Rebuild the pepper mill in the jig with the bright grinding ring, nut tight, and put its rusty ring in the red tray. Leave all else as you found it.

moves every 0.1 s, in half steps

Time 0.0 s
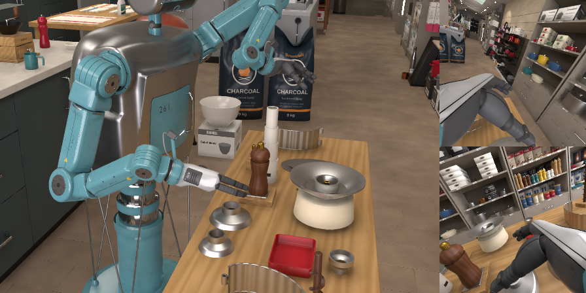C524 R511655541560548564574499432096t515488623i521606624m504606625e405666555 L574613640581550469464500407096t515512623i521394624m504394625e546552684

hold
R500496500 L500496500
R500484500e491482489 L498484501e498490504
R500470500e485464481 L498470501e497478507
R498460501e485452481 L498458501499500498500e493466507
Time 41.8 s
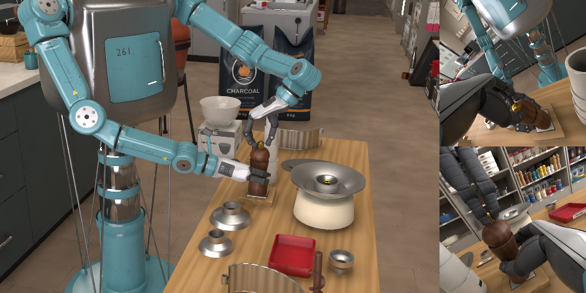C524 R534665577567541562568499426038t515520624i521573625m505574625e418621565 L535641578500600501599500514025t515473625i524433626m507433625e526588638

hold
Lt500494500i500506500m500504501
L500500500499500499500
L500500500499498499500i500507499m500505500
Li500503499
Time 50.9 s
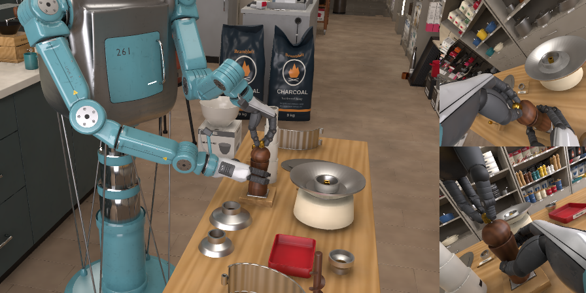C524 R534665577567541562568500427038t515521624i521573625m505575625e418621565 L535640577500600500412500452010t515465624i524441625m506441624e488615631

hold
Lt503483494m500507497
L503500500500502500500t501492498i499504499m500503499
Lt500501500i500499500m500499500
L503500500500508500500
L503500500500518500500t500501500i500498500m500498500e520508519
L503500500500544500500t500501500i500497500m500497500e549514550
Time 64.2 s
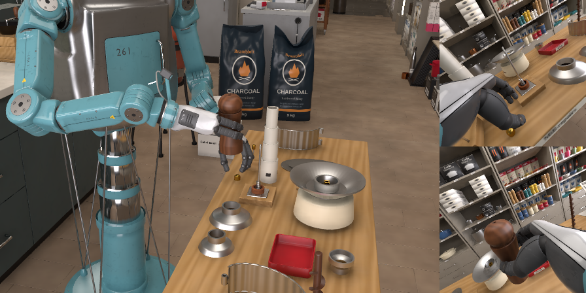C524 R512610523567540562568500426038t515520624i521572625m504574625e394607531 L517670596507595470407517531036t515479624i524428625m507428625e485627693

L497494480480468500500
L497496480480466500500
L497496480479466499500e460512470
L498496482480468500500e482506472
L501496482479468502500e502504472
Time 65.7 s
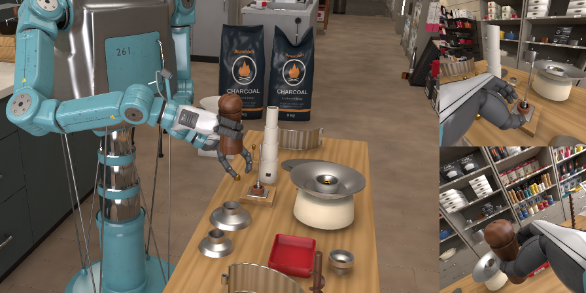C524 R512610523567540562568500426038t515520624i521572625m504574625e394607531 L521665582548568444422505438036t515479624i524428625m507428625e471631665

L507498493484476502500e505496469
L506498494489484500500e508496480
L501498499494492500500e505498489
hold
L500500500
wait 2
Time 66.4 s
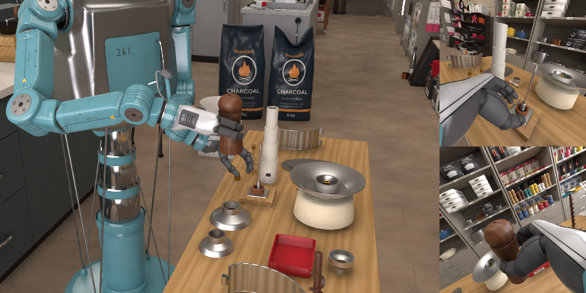C524 R512610523567540562568500426038t515520624i521572625m504574625e394607531 L522665581554564445429500430036t515479624i524428625m507428625e472630660

hold
Lt500501500i500498501m500501500
Rt503520496i499488497 Lt500508501i498490502m499508496
Lt500520502i496478502m498522479
Lt500528500i495472499m499528459
Lt500526497i494477496m501520459
Li494488496
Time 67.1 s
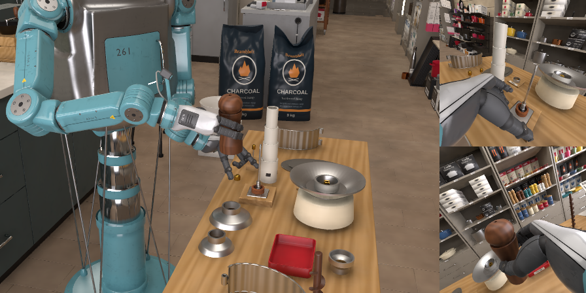C524 R512610523567540562568500426038t516520624i521572625m504574625e394607531 L522665581554564445429500430065t515508624i518398625m506457583e472630660

Li496496498m501500488
Lm500499494
hold
Rt500520495 L503502500t500495501i500505500
L507506498t500489501i500510500
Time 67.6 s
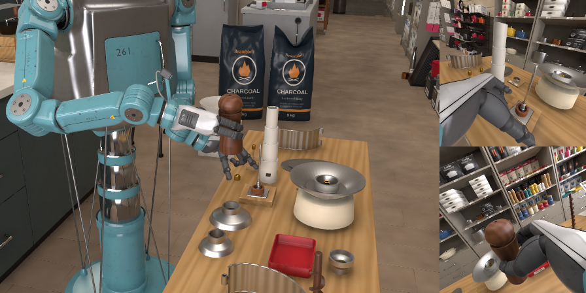C524 R512610523567540562568500426038t516520624i521572625m504574625e394607531 L523665581554564445429500430065t515510624i515402626m506456575e472630660

L513512498t500487501i500510500
L518520498t500487501
L524524498t500488500i500507499
L527524498t500488500i500510500
L525524497t500498500i500503500
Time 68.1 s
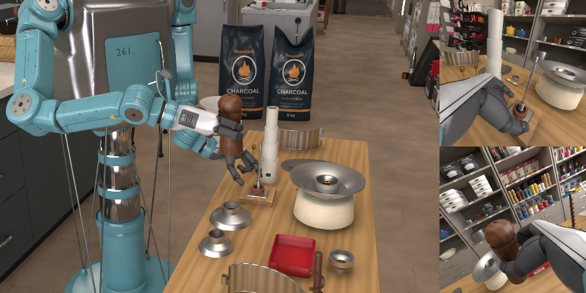C524 R512610523567540562568500426038t515520624i521572625m504574625e394607531 L529671580554564445429500430039t515490624i515417626m506456574e474630659

L524526495t501491500i501509500m500500497
L520524494t500497500i500503500m500501500
L515518493t500497500m500500501e518494487
L511514494t500498500i500503500m500500501e520494488
L507510496t500500499i500499500e517496491
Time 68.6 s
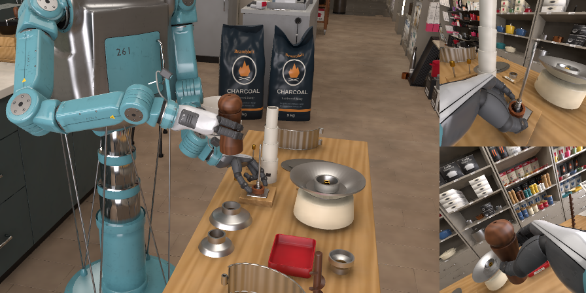C524 R512610523567540562568500426038t515520624i521572625m504574625e394607531 L533676578554564445429500430032t515486625i515422626m506456574e479628655

L503508497t500500499e511498494
Lt500501500e507500496
hold
hold
Lt500497500i500503500
Lt500491500i500509500
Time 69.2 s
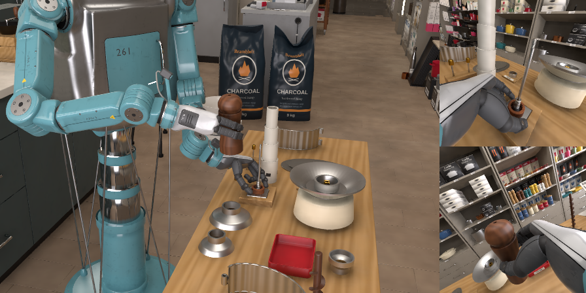C524 R512610523567540562568500426038t515520624i521572625m504574625e394607531 L533677578554564445429500430032t515486624i515421626m506456574e480628655

Lt500498500i500503500
Lt500494499i500505499m500500499
Lt500499500i500503500m500500501
Lt500496500i500505500
Lt500497500m500500501
Lt500496500i500501500
Lt500499500
Lt500495500i500507499m500500499
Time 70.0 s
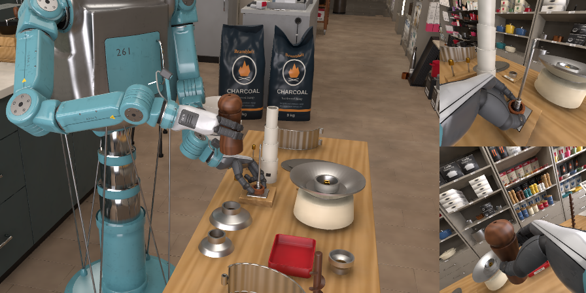C524 R512610523567540562568500426038t515520624i521572625m504574625e394607531 L533677578554564445429500430021t515478624i516428626m506456575e480628655

Lt500490498i501513497m500500497
Lt501485497i502517496
Lm500500497
L500498500t501484496i502516496m500500497
Lm500500497
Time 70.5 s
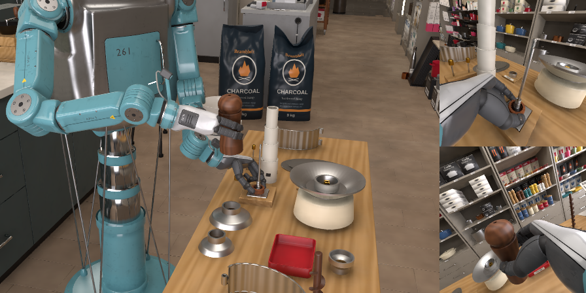C524 R512610523567540562568500426038t515520624i521572625m504574625e394607531 L533676578554564445429500430019t515477624i516431625m506456571e480628655

Lm500500497
Lm500500497
hold
Lm500500497
hold
L500496500m500500497
L500488500
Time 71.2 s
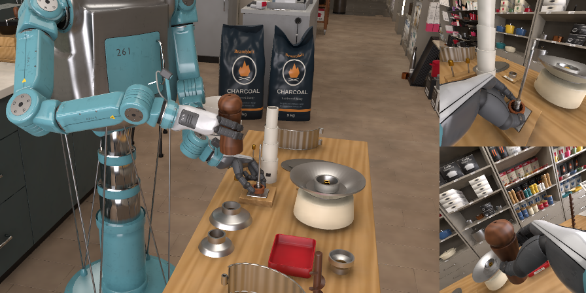C524 R512610523567540562568500426038t515520624i521572625m504574625e394607531 L533676578554564445429500430019t515477624i516431625m506456564e480628655

L500478500
L500466500m500499499
L500446500
L500430500
L500424500
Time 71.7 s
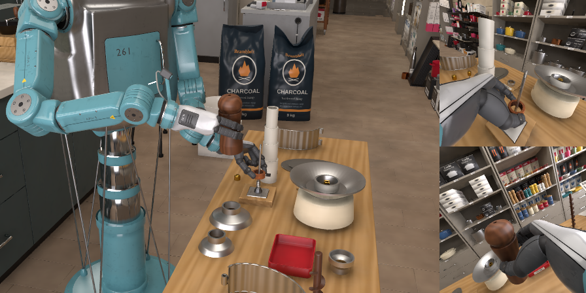C524 R512610523567540562568500426038t515520624i521572625m504574625e394607531 L533662578554564445429499430019t515477624i516431625m506455563e480629657

L500424500e510498501
L500424500e513498498
L500422500e510496493
L500422500e508496489
L500426500e510494484
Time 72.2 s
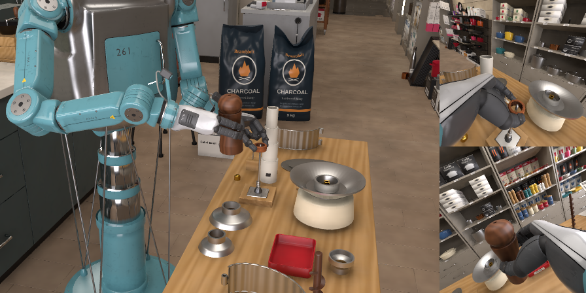C524 R512610523567540562568500426038t515520624i521572625m504574625e394607531 L533641578554564445429500430019t515477624i516431625m506455563e483628657

L500444500
L501462499
L500480500
hold
L500500500
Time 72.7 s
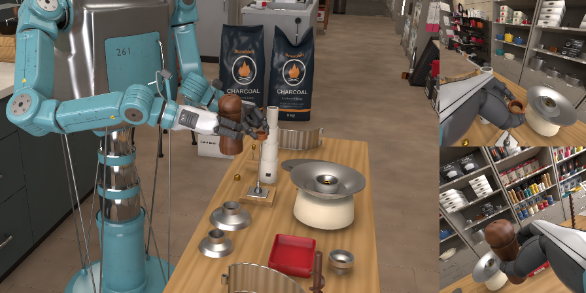C524 R512610523567540562568500426038t515520624i521572625m504574625e394607531 L533634578554564445429500430019t515477624i516431625m506455563e484627655

hold
hold
B505496500
B513488500
B522480500
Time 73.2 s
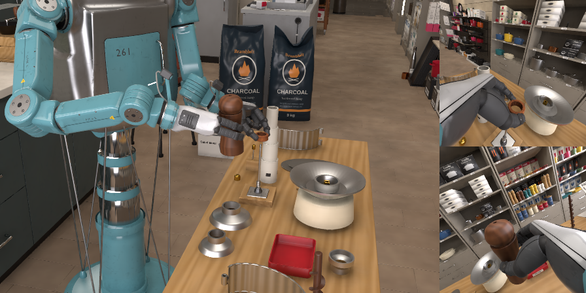C524 R512610518567541562568499426038t515520624i521572625m504574625e395607527 L534634574554564445429499430019t515477624i516431625m506455563e484627652

B530473500
B537467499
B542463499
B545460500
B546458500
